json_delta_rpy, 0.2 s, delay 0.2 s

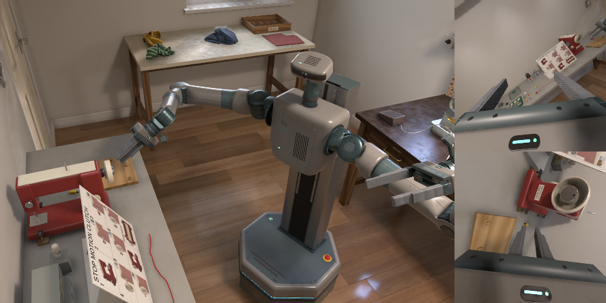R 681 -483 165, 79 -23 -57, 58 -3 81, 24. L 488 509 513, 81 -55 -22, -59 -70 -40, 128. Base. Camera 1283 721 1149, -58 -56 -59, -71 71 3

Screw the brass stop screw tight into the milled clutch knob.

{"right": {"position": {"x": -5.6, "y": -27.9, "z": -8.3}, "rotation": {"roll": 1.1, "pitch": 8.1, "yaw": 2.2}}, "left": {"position": {"x": 0.0, "y": -0.4, "z": 0.1}}}
